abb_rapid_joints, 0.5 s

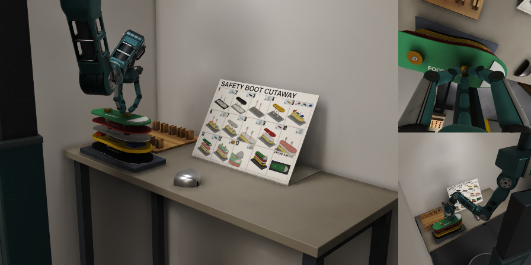R joints -41 11 103 28 -87 137, 347 300 250, -1 -1 -100, -2 -100 1, 15, tips 0 -15 152, 14 8 152, -14 8 154. Torso joints 838. Base. Camera -417 -1321 662, 53 80 -27, 84 -55 0
MoveAbsJ [-40.9,11.2,103.4,28.4,-86.6,137.5], vmax, fine, tool0;
g_MoveTo 15.0;
Set_thumb [0.0,-15.3,151.9];
Set_index [14.1,8.1,152.3];
Set_middle [-13.7,7.9,153.8];
Set_torso [838.3];
Set_base [0.0,0.0,0.0];

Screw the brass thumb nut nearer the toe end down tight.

MoveAbsJ [-38.4,18.3,91.0,41.5,-105.9,100.8], vmax, fine, tool0;
g_MoveTo 14.7;
Set_thumb [0.0,-15.4,151.9];
Set_index [13.3,8.3,152.2];
Set_middle [-13.6,8.4,152.3];
